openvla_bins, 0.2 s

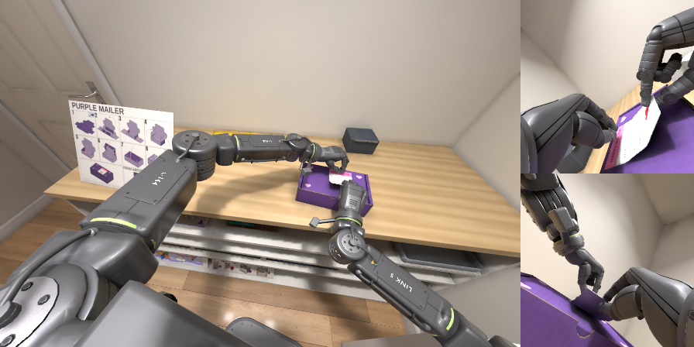R 262 38 545, 27 -25 93, 25 -92 -32, 0, tips 13 36 104, 14 45 106, 5 37 56, -8 35 50, -18 35 45. L 282 -14 603, 58 57 58, -82 43 38, 0, tips 13 -35 104, 20 -42 105, 5 -41 105, -8 -35 51, -18 -34 46. Base. Camera 507, 0 -72 -70

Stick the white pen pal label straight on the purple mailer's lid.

128 128 128 128 128 128 0 128 128 128 128 128 128 128 128 128 128 128 128 128 128 128 127 131 131 128 128 128 2 128 128 128 128 128 128 128 128 128 128 128 128 128 128 128 128 128 128
